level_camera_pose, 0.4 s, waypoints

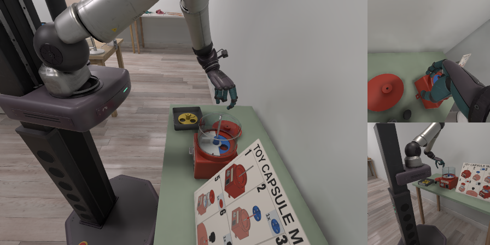R 174 375 614, 7 99 -12, 61 -14 -78, 47, tips 15 16 124, 24 78 125, 6 78 125, -10 41 66, -21 39 60. Base. Camera 1293, 2 61 79, 100 -3 0
R543594404507599488561486422047t500500500i500500500m500500500r500500500l500500500 B500500500

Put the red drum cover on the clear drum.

R557626419500600500563500422047
